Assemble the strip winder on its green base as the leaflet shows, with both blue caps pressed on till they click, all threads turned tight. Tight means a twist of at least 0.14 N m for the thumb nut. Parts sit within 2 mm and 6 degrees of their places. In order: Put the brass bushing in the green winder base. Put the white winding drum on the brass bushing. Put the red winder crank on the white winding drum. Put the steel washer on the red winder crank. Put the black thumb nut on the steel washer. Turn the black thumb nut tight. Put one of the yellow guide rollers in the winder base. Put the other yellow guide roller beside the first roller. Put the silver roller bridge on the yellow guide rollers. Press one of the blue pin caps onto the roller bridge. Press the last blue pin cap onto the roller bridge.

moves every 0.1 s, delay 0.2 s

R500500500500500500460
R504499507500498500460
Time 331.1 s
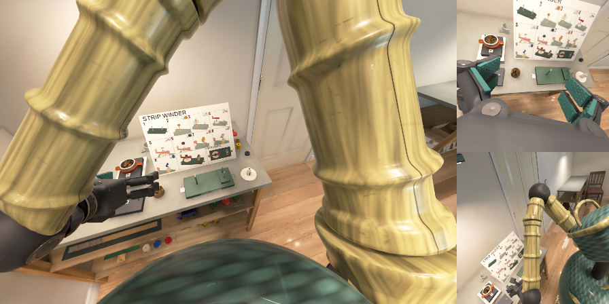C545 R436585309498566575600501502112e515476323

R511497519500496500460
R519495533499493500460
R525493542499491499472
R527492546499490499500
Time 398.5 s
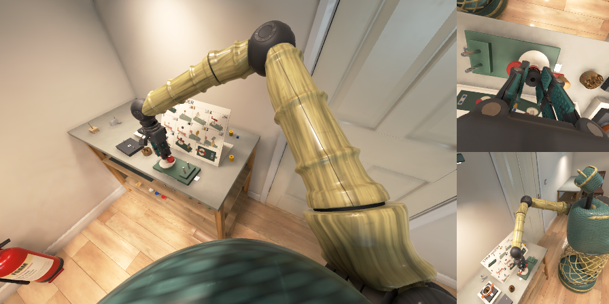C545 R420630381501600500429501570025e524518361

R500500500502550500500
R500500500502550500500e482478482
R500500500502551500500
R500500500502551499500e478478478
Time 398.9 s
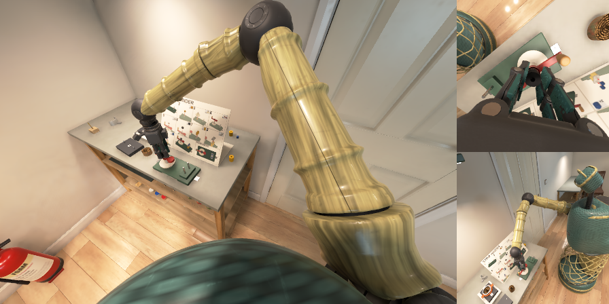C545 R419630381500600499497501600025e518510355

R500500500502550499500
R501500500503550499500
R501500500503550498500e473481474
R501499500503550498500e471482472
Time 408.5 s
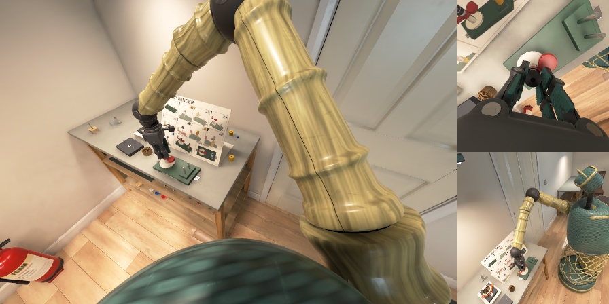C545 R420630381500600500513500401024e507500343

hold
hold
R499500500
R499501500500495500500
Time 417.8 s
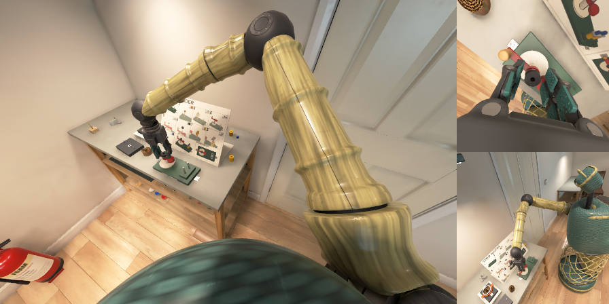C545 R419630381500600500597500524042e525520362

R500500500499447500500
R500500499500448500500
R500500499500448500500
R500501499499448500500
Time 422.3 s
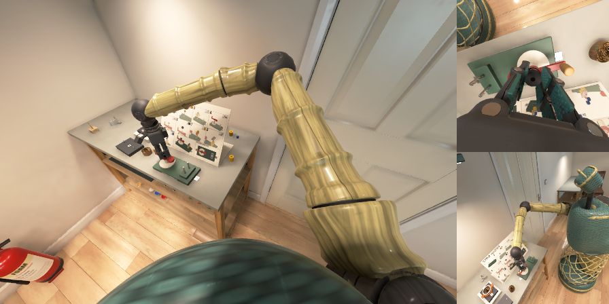C545 R420630381500600500469500595024e533535370

R499500499501553500500
R499500499502552499500
R499500499502552499500e487478489
R499500499502553499500
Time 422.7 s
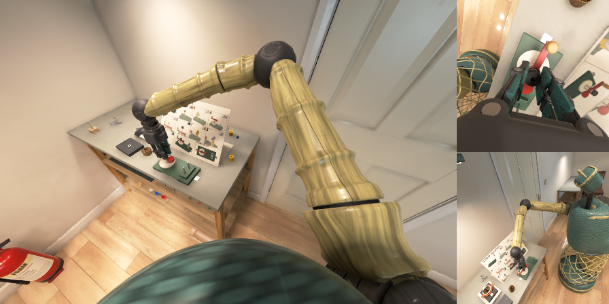C545 R420630381500600499546501589024e530529367

R499500500501554499500
R500500500501555499500
R500500500502555499500
R500500500502555499500e481475483
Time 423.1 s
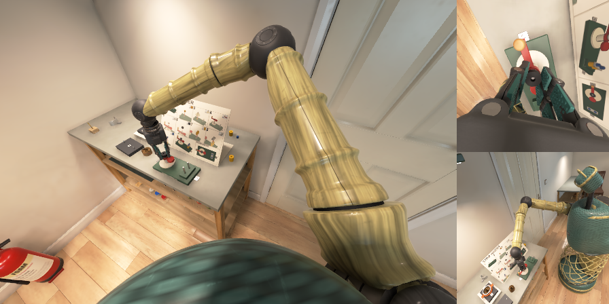C545 R419630381500600499596501528024e526520362

R500500500501555499500
R500500500501555499500
R500500500502555498500
R500500500501555498500e474476476
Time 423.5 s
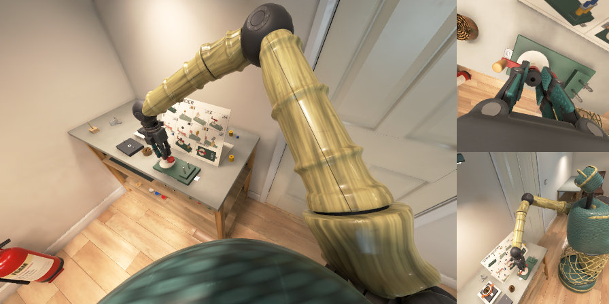C545 R419631381499600499585501447024e519511356

R500499500501554499500
R501499500501540499500
R501499500501518499500
hold
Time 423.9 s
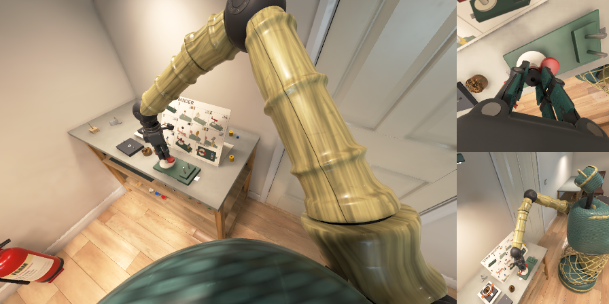C545 R419631381499600500521500402024e511503347

hold
R501499500501500499517
hold
hold
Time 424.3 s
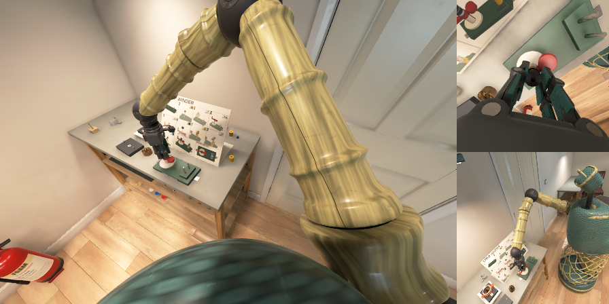C545 R419631381499600500513500401024e510502346

R500499500500499499500
R499500500500494499500
R499500500500474500500
R500500500499455500500
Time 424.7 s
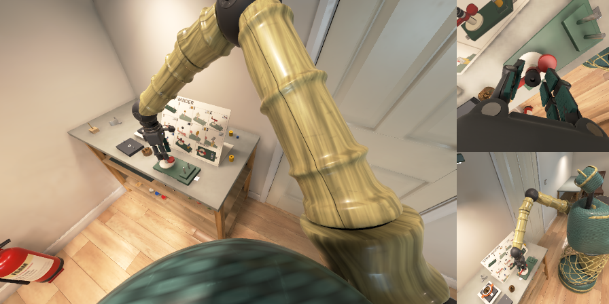C545 R420631381500600500514500401041e509502346

R501501500499447500500
R500501500499445500500
R499500499499445500500
R500500499499445500500
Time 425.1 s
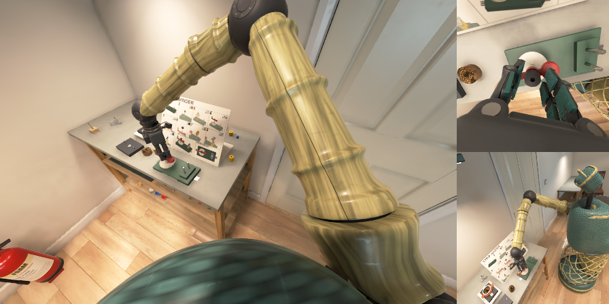C545 R420631381500600500572500431041e518511355

R500500500499445500500e514520514
R500501500499445500500
R499500499499445500500
R500500500499446500500
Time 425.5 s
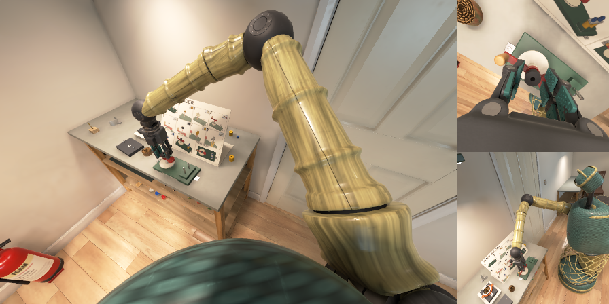C545 R419631381501600500600499507041e525520362

R500500500500447500500
R500501500500447500500
R499501499499448500500
R499500500499448500500
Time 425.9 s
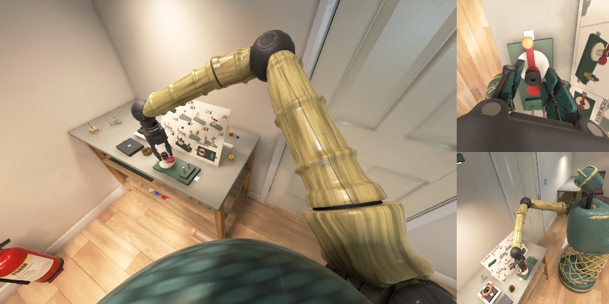C545 R420631381500600501563499578041e530529367

R500500500499448500500
R500500499499448500500
R500500499499448500500
R499500500499448500500
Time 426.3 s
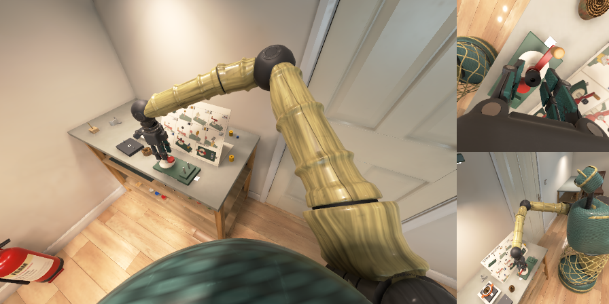C545 R420631381500600500489500599041e533536370

R500500500499448500500
R500500499499448500500
R500501499500447500500
R499500500500447500500
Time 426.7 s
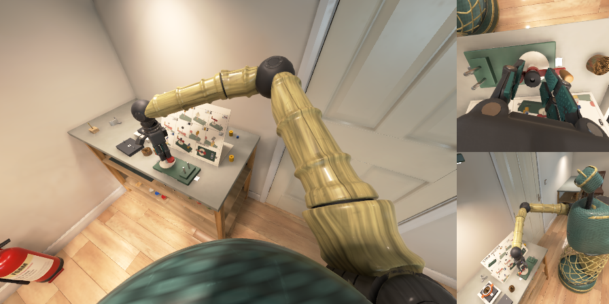C545 R420631381500600500422500562041e535543372

R500500500499448499500
R500500499499448500500
R499500500499448500500
R500500500500448500500
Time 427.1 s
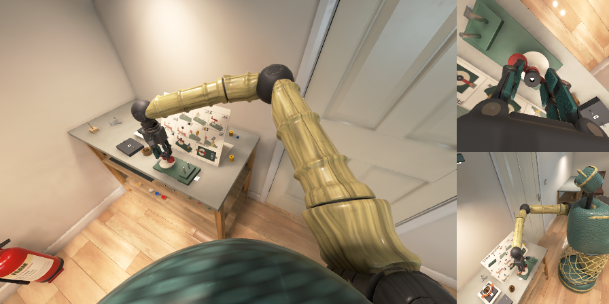C545 R420631381500600500401500487041e537548374

R500500500500448500500
R500500500499449500500
R500500499499455500500
R500500499500473500500
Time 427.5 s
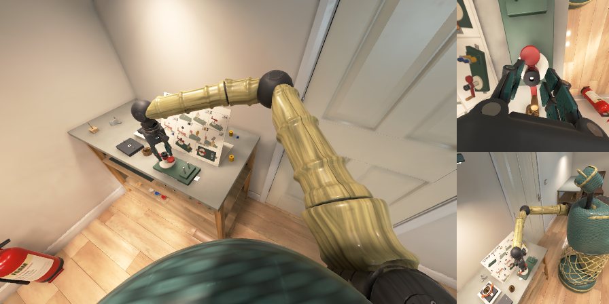C545 R420631381500600500439500421041e537552375

hold
hold
hold
R500500500500500500476
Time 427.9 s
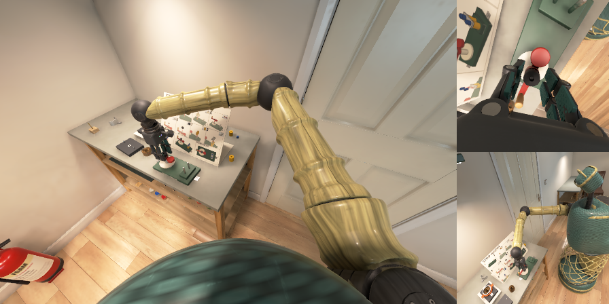C545 R420631381500600500469500405041e538553375

hold
hold
hold
R499500498
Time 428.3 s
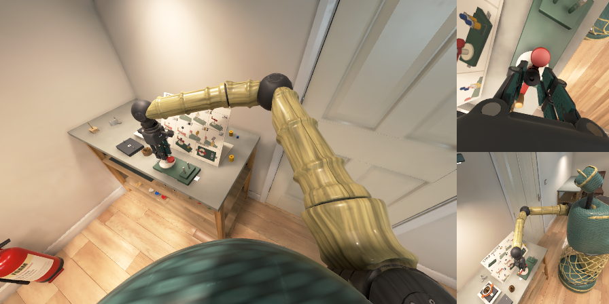C545 R420631381500600500469500405026e538553375

hold
R499500498500505500500
R499500498500524500500
R499500498500542500500
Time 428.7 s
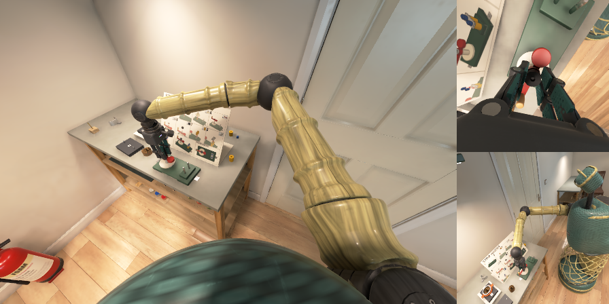C545 R420631381500600501466501406026e537553375

R499500498500549500500
R499500498501551500500
R499500498501551500500
R499500498501551500500
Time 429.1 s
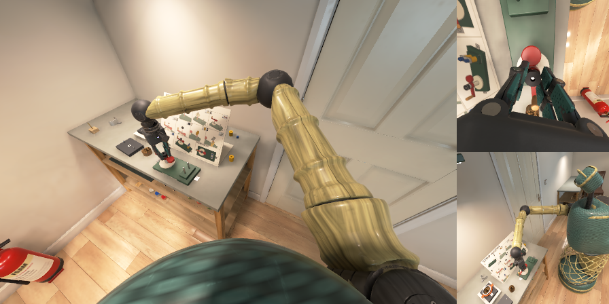C545 R420631381500600500414500449026e537549374

R499500498501551500500
R499500498501552500500
R499500498501552500500
R499500498501551500500
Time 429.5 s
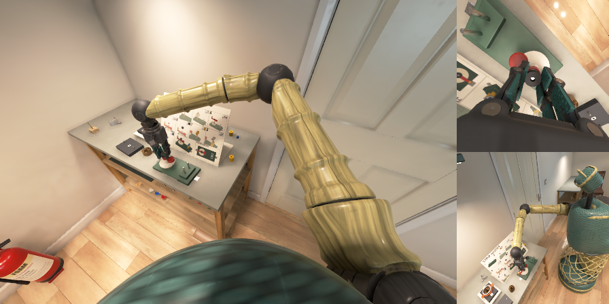C545 R420631381500600500403500523026e536545373

R499500498501551500500
R499500498501551500500
R499500498501551500500
R499500499501551499500
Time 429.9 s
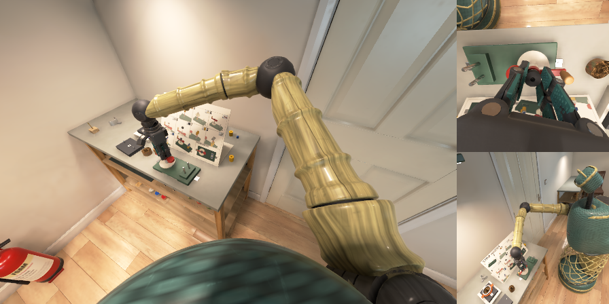C545 R420631381500600500438500578026e535541372

R499500499501552499500
R499500499502552500500
R499500499502551500500
R499500499501551499500
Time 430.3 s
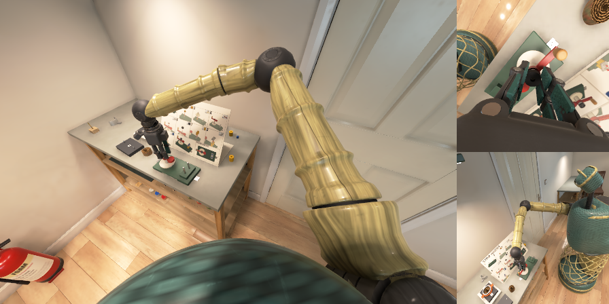C545 R420631381500600500519500598026e532533369

R499500499502551499500
R499500499502554499500
R500500498501555500500e488477488
R500500499501547500500
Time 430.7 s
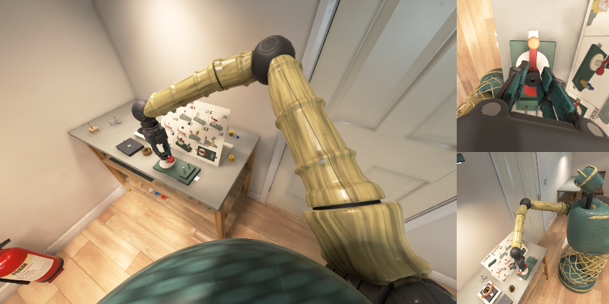C545 R420631381500600500581499558026e528526366

R500500499501529500500
hold
R500499499500507500500
hold
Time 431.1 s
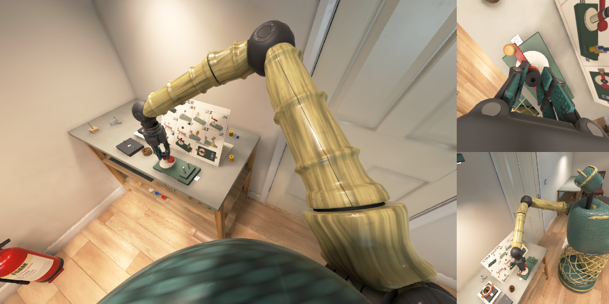C545 R420631381500600500598500521027e526521363

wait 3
R500499500
hold
hold
R500499500500501499516
hold
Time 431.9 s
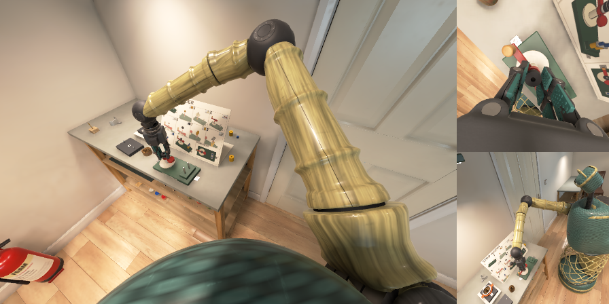C545 R420631381500600500598500518026e526521363

hold
hold
hold
hold
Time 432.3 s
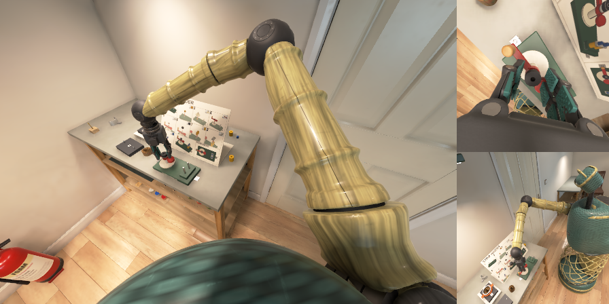C545 R420631381501600500599499517042e525520362

hold
R501497500
R503488500501499501500
R509478499502498502500
R524478496505494504500
R539483495509490506500
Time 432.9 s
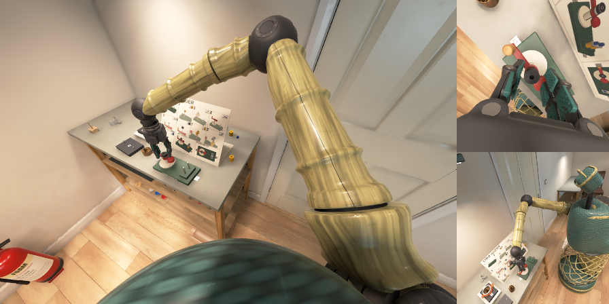C545 R422626381499600502598501519042e529517362

R548489495510488507500
R549492496510488508500
R549496496510488507500
R549497496510487507500
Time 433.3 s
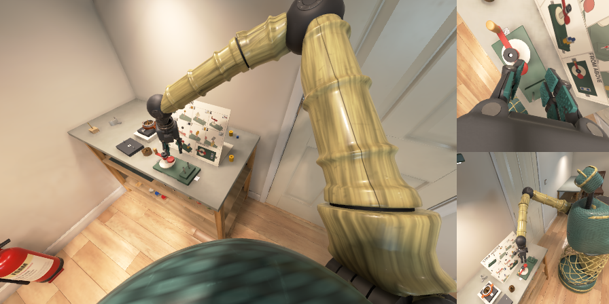C545 R440621379487598516593507535042e552506358

R550498497510487507500
R551499497510488507500
R550500497510488507500
R549501498510488507500
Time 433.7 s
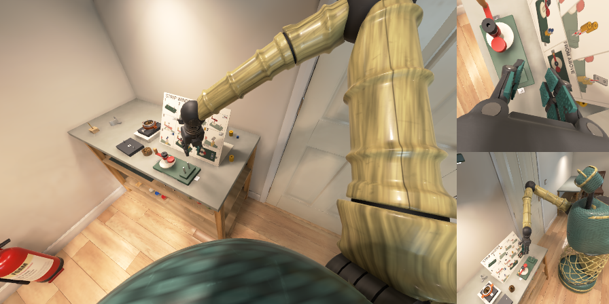C545 R462620378472592527584510554042e578501353

R548502499510488508500e573520484
R547503501510488508500e575527482
R544506505510488507500e570532481
R539508508510488507500e564535480
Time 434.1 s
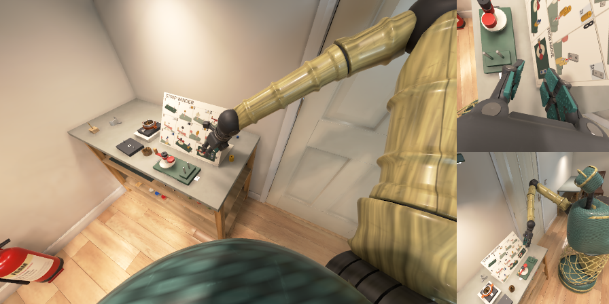C545 R484620378456583534571509570042e609508345

R532511514510488507500e556536481
R527514519510488508500
R520520525510488508500
R514525528509489507500
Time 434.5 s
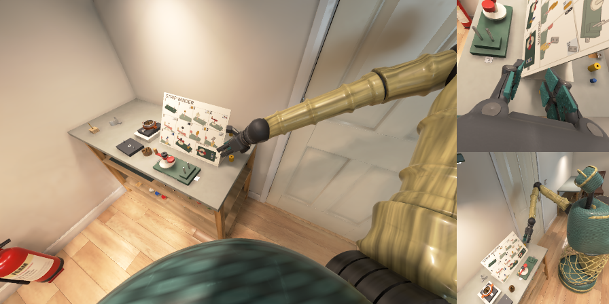C545 R497624383442573537558505581042e629520340

R507525521506493504500
R503522510503497502500
R500512502
hold
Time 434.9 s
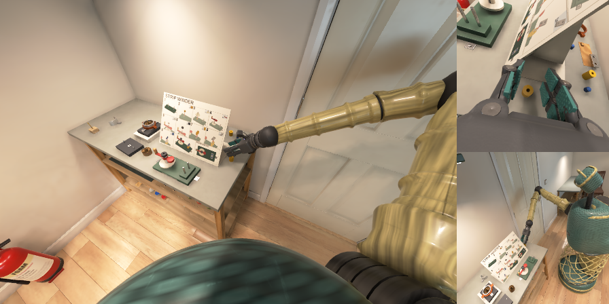C545 R503635393431563536546500589042e640538339

hold
hold
hold
R499500500
hold
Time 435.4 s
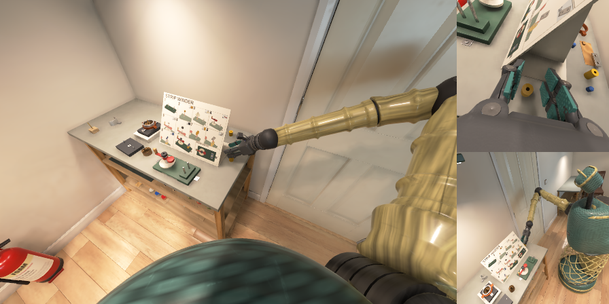C545 R503636393431563536546500589042e641540339

R498500500
hold
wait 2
R500509499
R501518499
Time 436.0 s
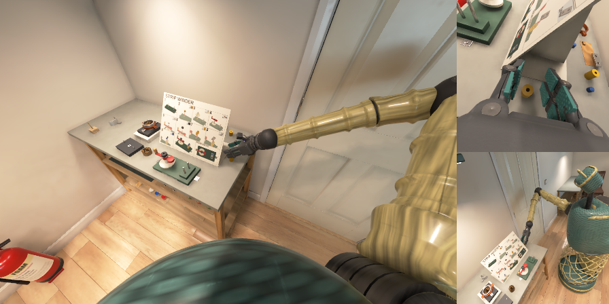C545 R502636393431563536546500589042e640540339

R501519500
R500514500
R499507499
hold
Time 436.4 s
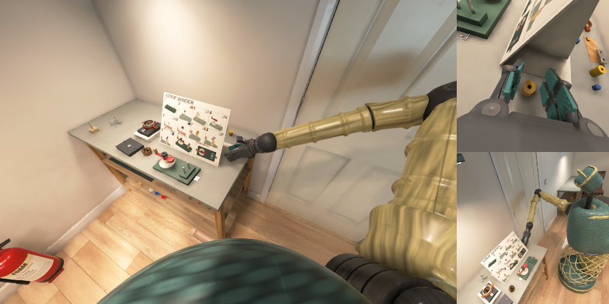C545 R503643393431563536546500589042e641547341

hold
R500500500
hold
hold
R500499500500500500471
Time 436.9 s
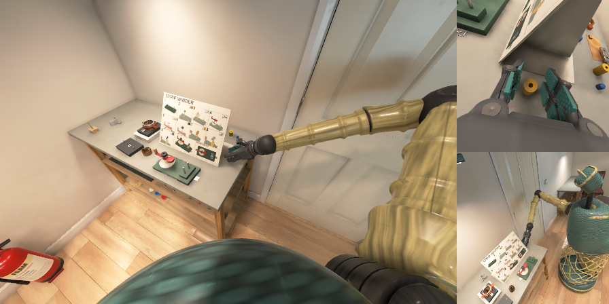C545 R503644393431563536546500589042e642548341

hold
hold
R499500499
hold
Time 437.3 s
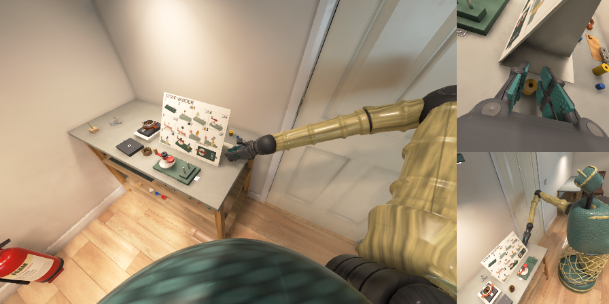C545 R503644393431563536546500589024e642548341

hold
hold
R499488499500501500500
R499477497500504500500
R497475493500510500500
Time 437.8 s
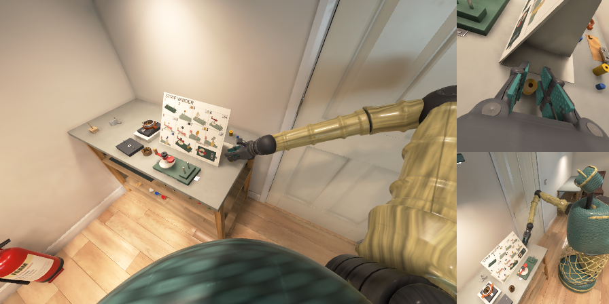C545 R503644393431563536546500589024e642547340

R496479490501515500500
R496483490501518500500
R495485490501518500500
R491486489500518500500
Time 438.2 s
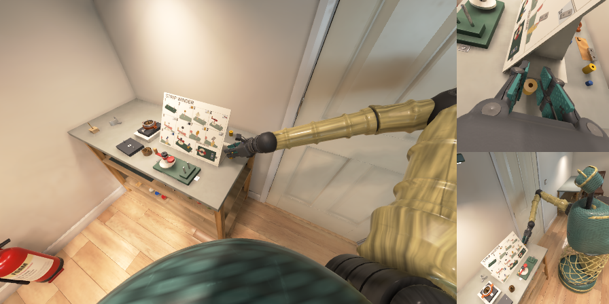C545 R502634390438563547561500579024e645551338

R488487488500518500500
R484487488501518500500
R479486488501518500500
R472486489500519499500
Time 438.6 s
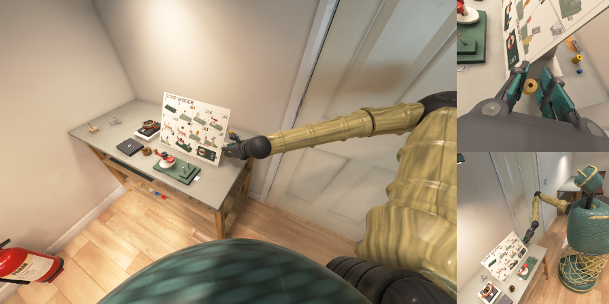C545 R498628385453563562580500560024e637552346

R467487488500519499500e435490541
R462487489501518499500e428496540
R459487489501517499500e423497537
R457488489500518500500
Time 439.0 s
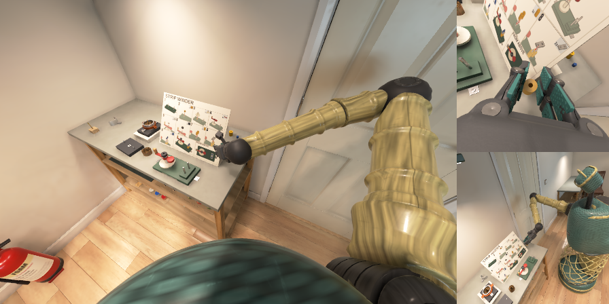C545 R487621380472563572593500536024e611549362

R457489490500518500500
R460491490501518499500
R465494491501518499500e425489511
R471497493500518500500e432480503
